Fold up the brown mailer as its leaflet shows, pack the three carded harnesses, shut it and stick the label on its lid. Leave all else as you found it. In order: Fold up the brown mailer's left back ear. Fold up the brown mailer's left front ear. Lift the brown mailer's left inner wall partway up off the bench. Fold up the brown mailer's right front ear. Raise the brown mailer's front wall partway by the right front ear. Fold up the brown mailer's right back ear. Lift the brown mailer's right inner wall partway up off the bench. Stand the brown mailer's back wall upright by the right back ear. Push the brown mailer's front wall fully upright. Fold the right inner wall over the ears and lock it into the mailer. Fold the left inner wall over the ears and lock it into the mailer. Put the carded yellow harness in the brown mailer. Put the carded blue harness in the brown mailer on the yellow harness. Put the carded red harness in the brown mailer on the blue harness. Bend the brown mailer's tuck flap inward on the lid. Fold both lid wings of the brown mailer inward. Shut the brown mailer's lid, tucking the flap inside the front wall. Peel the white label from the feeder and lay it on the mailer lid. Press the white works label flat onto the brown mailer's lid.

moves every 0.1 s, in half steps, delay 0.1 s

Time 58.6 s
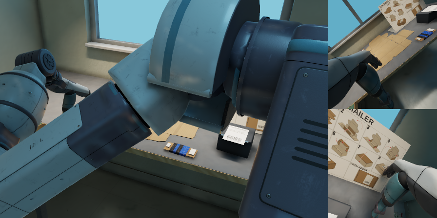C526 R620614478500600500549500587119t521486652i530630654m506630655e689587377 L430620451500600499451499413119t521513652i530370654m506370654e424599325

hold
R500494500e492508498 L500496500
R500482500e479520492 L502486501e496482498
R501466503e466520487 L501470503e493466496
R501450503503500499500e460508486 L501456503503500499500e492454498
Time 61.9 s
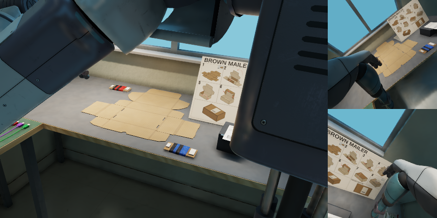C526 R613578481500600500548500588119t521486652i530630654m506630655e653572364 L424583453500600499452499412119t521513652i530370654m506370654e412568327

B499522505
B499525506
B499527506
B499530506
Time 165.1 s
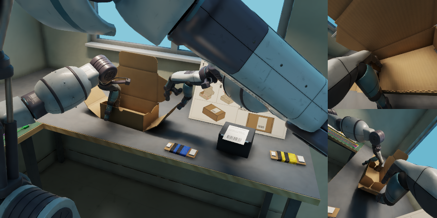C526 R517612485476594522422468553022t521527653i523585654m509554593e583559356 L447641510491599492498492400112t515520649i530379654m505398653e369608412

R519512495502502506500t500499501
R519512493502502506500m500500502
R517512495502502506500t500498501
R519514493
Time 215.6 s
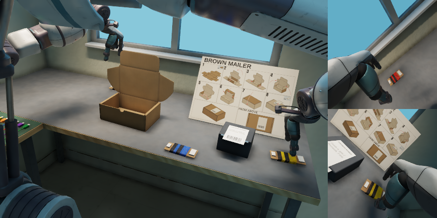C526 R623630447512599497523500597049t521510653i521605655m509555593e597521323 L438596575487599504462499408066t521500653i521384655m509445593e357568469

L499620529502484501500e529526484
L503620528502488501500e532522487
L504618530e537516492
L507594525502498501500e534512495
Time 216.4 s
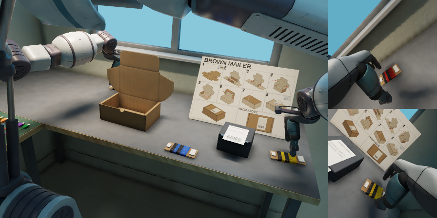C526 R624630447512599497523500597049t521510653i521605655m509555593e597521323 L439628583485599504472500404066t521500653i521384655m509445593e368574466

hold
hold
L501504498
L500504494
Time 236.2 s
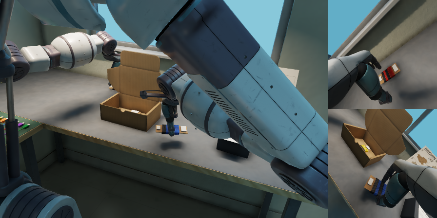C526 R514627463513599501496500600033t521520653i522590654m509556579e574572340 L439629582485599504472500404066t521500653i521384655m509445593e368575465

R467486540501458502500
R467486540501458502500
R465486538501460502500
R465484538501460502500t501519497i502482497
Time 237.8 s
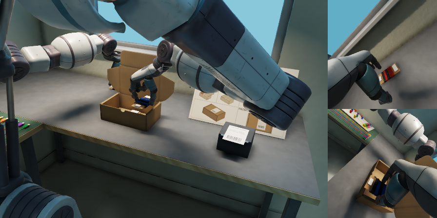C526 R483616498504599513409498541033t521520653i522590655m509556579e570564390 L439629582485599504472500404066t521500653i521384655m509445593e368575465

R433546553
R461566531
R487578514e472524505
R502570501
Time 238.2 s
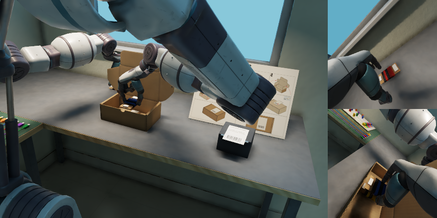C526 R469625508503599512407498537033t521520653i522590655m509556579e557569402 L438629582485599504472500404066t521500653i521384655m509445593e368575465

R502554499
R499540498
R500532500
R500518500
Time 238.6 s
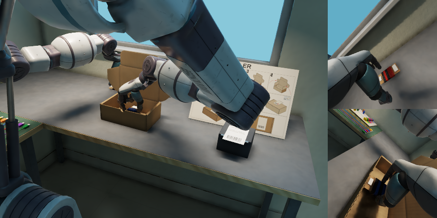C526 R470637509503599513407498538033t521520653i522590655m509556579e555573401 L439629582485599504472500404066t521500653i521384655m509445593e368575465

hold
Rt501517497
hold
hold
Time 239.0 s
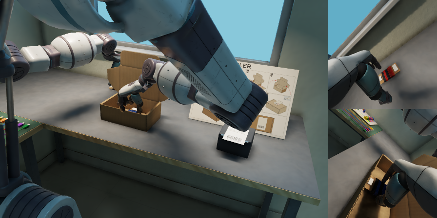C526 R470639509504599513407498538033t521520653i522591655m509556579e554573401 L438629582485599504472500404066t521500653i521384655m509445593e368575465

Rt501509499i501491498
Rt500500501i500500501
Rt500499500i500501500
hold
Ri500500499
Rt500499500i500501500
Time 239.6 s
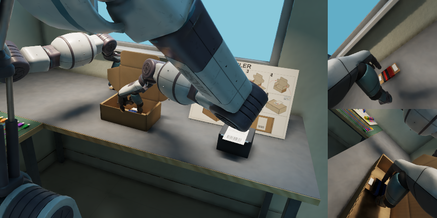C526 R470639509504599513407498538036t520518653i522592655m509556579e554574401 L438629582485599504472500404066t521500653i521384655m509445593e368575465

Rt501496500i500505500m500500501
Rt501492500i500511500m500499506
Rt501494500m500500507
Rt500498501i499505500m500500507
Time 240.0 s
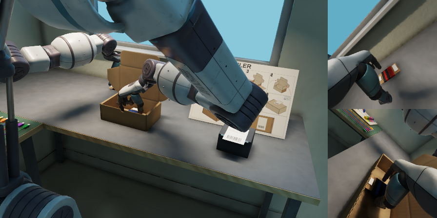C526 R470639509504599513407498538044t521513653i522600655m509555582e554574401 L438629582485599504472500404066t521500653i521384655m509445593e368575465

Rm500500507
Rt500502500i500499500m500499506
Rm500499505
hold
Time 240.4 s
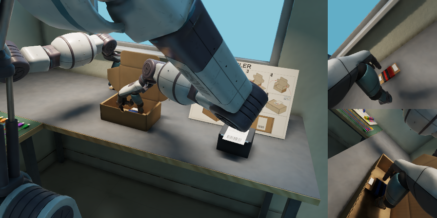C526 R470639509504599513407498538045t521513653i521603655m509555591e554574401 L438629582485599504472500404066t521500653i521384655m509445593e368575465

hold
hold
R500482500
R502446499
R502414501
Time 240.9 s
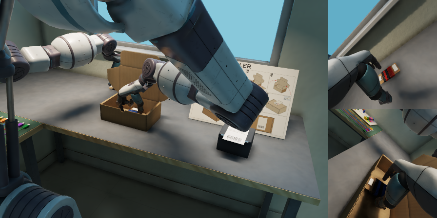C526 R470637509503599513408498538045t521513653i521602655m509555593e554573401 L438629582485599504472500404066t521500653i521384655m509445593e368575465

R502404499500498500500
R504404501502492499500
R513400503506484500500
R522394505510476499500
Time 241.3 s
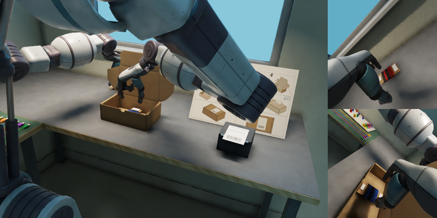C526 R471618509503599515406498535045t521513653i521602655m509555593e559568403 L438629582485599504472500404066t521500653i521384655m509445593e368575465

R526392504512470499500
R528392503514468498500
R530390504514466498500e531444517
R528392505514464498500
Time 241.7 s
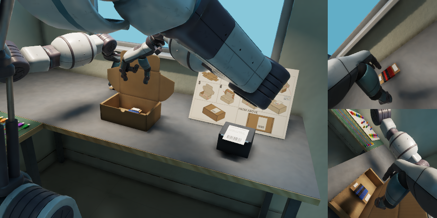C526 R475596510500597525401497515045t521513653i521602655m509555593e565559405 L439629582485599504472500404066t521500653i521384655m509445593e368575465

R531390506514466498500
R531398506514466498500
R531404506514464498500
R529416507514464498500
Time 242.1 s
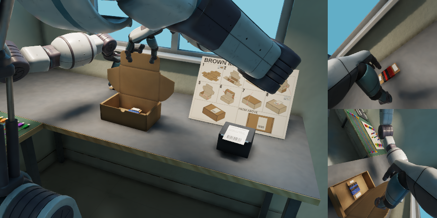C526 R481575511495594534400498491045t521513653i521602655m509555593e570549408 L438629582485599504472500404066t521500653i521384655m509445593e368575465

R529434507514464498500
R531454506516464498500
R531472506516464498500
R529484507516466498500
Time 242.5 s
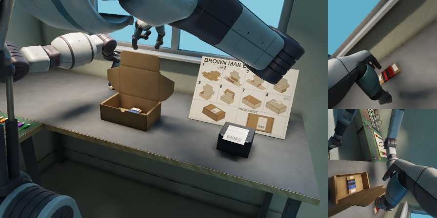C526 R486563512486590542406501466045t521513653i521602655m509555593e572543410 L438629582485599504472500404066t521500653i521384655m509445593e368575465

R529494507514466498500
R528504505514464498500
R529510507515464496500
R529514507515466496500e501494504
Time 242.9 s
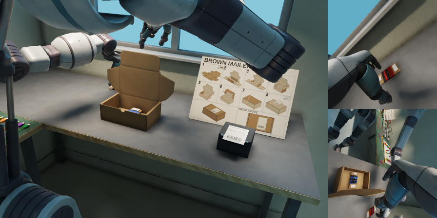C526 R492561513476585547417507445045t521513653i521602655m509555593e572542411 L438629582485599504472500404066t521500653i521384655m509445593e368575465

R529516507516466498500e503494503
R529516507516466498500
R529518507516464498500
R522512506512472497500
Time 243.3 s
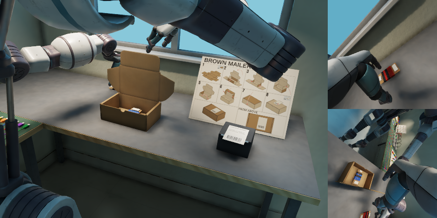C526 R497564515465580549433515428045t521513653i521602655m509555593e572541411 L438629582485599504472500404066t521500653i521384655m509445593e368575465

R511506503506486498500
hold
hold
hold
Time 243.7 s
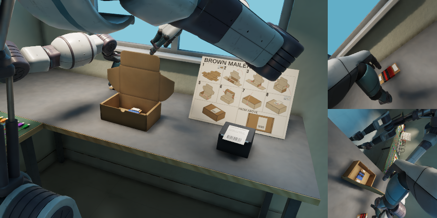C526 R499565516461578549440519422045t521513653i521602655m509555593e572541412 L438629582485599504472500404066t521500653i521384655m509445593e368575465

hold
hold
R501500502
hold
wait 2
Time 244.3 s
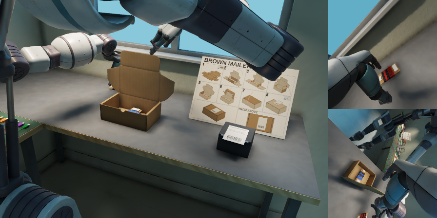C526 R499565516462578549440519422045t521513653i521602655m509555593e572541412 L438629582485599504472500404066t521500653i521384655m509445593e368575465

L505520519t500497500i500503500
L510542539500498500500t500493500i500506500
L513554548t500490500i500509500
L511550543t500489500i500510500
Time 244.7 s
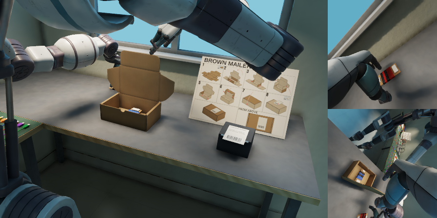C526 R499565516462578549440519423045t521513653i521602655m509555593e572541412 L440634587485599504473499404059t521496653i521388655m509445593e372574466

L509540533t500489500i500511500
L506534521t500490500i500511500
R499498498 L502530516t500490500i500511500
L504528514t500491500i500511500
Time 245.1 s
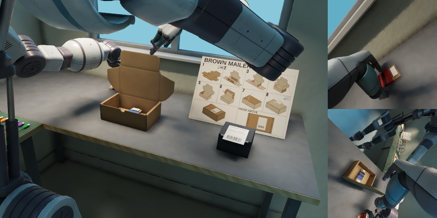C526 R499565516462578549440519423045t521513653i521602655m509555593e572541412 L441642593485599503473499404039t521483653i521401655m509445593e381571470

L502520508t500491500i500498500
Lt500499500i500502500
Lt502492499i501508499m500500497
Lt502486498i502517497m500501496
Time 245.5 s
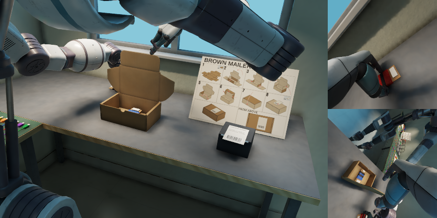C526 R499565515462578549440519423045t521513653i521602655m509555593e572541412 L442644594485599504473500404034t520480653i521405655m509445593e384569471

Lt502484498i502519497
Lt502481497i502518497m500500496
Lm500500496
Lm500500496
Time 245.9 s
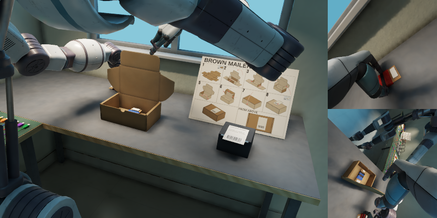C526 R499565515462578549440519422045t521513653i521602655m509555593e572541412 L442644594485599504473500404032t520479653i522408654m509446587e384569471

Lm500500496
hold
Lm500500496
hold
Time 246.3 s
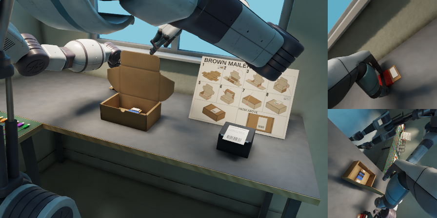C526 R499565515462578549440519423045t521513653i521602655m509555593e572541412 L442644594485599504473500404032t520479653i522408655m509446583e384569471

Lm500499497
hold
L498502501
L498494501
L499486502
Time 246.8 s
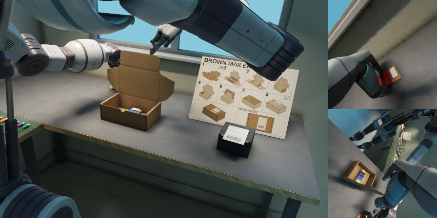C526 R499565515462578549440519423045t521513653i521602655m509555593e572541412 L442644594485599504473500404032t520479653i522408655m509445580e384570471

L499476498
L494464479
L484460457
L479458445
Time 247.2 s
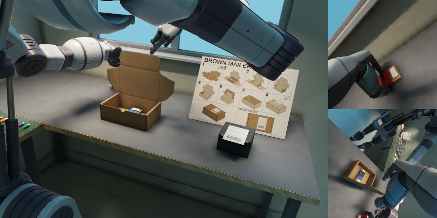C526 R499565516462578549440519423045t521513653i521602655m509555593e572541412 L442639593485599504473500404032t520479653i522408655m509445579e381570470

L482456449e438518477
L489472468
L496490486
hold
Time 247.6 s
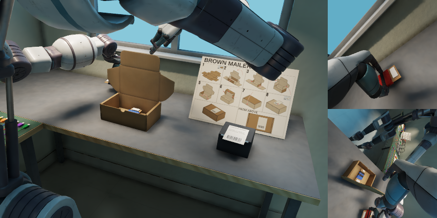C526 R499565516462578549440519423045t521513653i521602655m509555593e572541412 L438631584485599505473501404032t520479653i522408655m509445579e369575465

L502502499
hold
hold
L498500499
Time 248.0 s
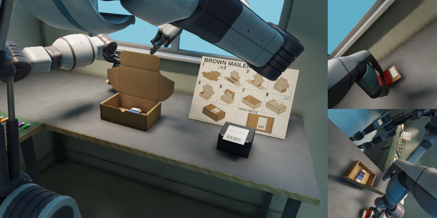C526 R499565516462578549440519423045t521513653i521602655m509555593e572541412 L438631584485599504473500404032t520479653i522408655m509445579e369575465

L498500499
hold
hold
hold
Rt500502500i500499500 L501464473500506500500
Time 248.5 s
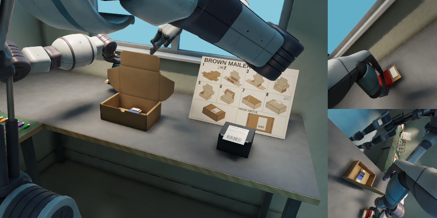C526 R499565516462578549440519423045t521513653i521602655m509555593e572541412 L438631583485599504473500404032t520479653i522408655m509445579e369575465

Rt500505500i500495500 L500426446500510500500
Rt500509500i500492500 L500402430500514500500
Rt500510500i500490500 L499404428498514501500
Rt500504500i500496500 L500406430498514501500
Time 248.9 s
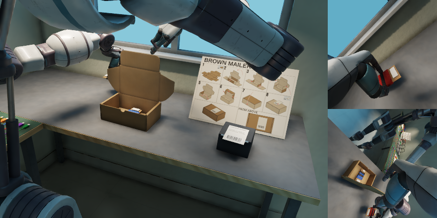C526 R499565516461578549440519422038t521518653i521598655m509555593e572541412 L438620575485599506468501405032t520479653i522408655m509445579e361576463

Rt500498500 L500406432498514499500
Rt501500500i500498500 L500406432498514499500e454484500
Rt500501500 L502404431498514501500
Rt500508499i501491499m500500498 L502402429496514501500
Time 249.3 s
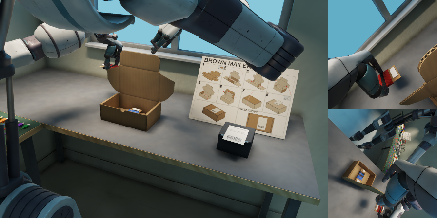C526 R499565516461578549440519422032t521521653i522593655m509555593e572541412 L438601562487599507459501409032t520479653i522408655m509445579e351574461

Rt500501500i500499500m500500501 L500404430496514501500
Rt500501500i500499500m500500501 L502406429498516501500
Rt500500501i500503500 L501408427498518501500
Rt500501500 L504418420498526501500
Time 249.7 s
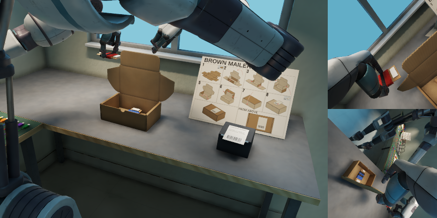C526 R499565516461578549440519422027t521525653i522589655m509554593e572541412 L439582548487599508450501413032t520479653i522408655m509445579e345571462

Ri500501500 L505432416496534501500
L507454417496538501500
L509468423496540501500
L508482430498540501500
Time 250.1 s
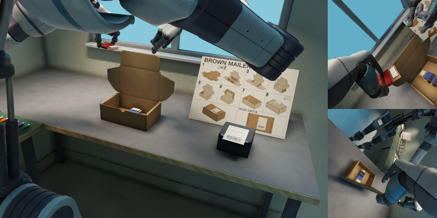C526 R499565516461578549440519422026t522526653i522591655m509555593e572541412 L440568532488599511433500426032t520479653i522408655m509445579e339567462

L509488433498540501500
L508494436498542501500
L508498438498542499500
L509502440496542499500
